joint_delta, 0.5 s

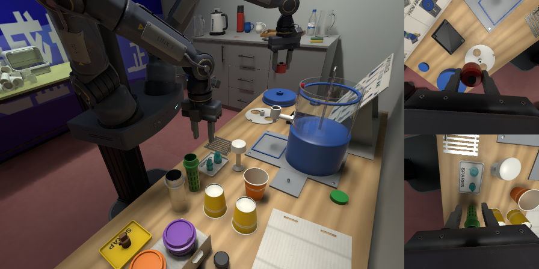R joints 18 34 33 117 -51 52 -34, 398 -167 157, 0 -1 -100, 100 -9 0, 42. L joints -16 43 -32 69 1 69 109, 576 272 251, 1 1 -100, -89 -46 -1, 43. Torso joints 500. Base. Camera 632 -691 543, -35 76 -55, 93 37 -7

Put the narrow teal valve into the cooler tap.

R456619421491379417594500 L500500500501500499500491 T501 B500500500
